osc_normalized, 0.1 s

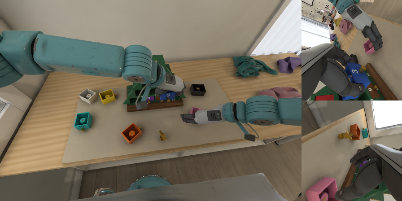R 378 -224 857, 52 2 -85, -1 100 1, 77, tips 15 1 125, 21 93 125, 4 93 125. L 444 -109 951, 36 0 -93, -1 100 0, 53, tips 15 -13 124, 22 -81 126, 4 -82 126. Base. Camera 157 -8 1312, 59 -7 -81, -12 -99 0

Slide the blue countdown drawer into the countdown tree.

[0.000, 0.000, 0.000, 0.000, 0.000, 0.000, -0.61, 0.000, 0.000, 0.000, 0.000, 0.000, 0.000, 0.000, 0.000, 0.000, 0.021, 0.000, -0.008, -0.011, -0.034, 0.006, 0.20, 0.000, 0.000, 0.000, 0.000, 0.000, 0.000, 0.000, 0.000, 0.000, 0.000, 0.000, 0.000]
